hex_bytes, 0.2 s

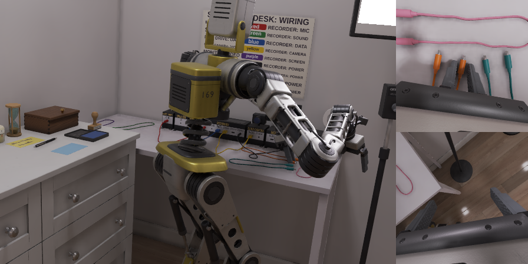R 559 463 1434, 35 88 31, 67 0 -75, 110. L 454 590 1813, 35 91 -23, -55 0 -83, 22. Base. Camera 1346, 2 26 96, 100 -8 0

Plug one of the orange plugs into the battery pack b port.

800800800800800800000800800800800800800FFF800800800
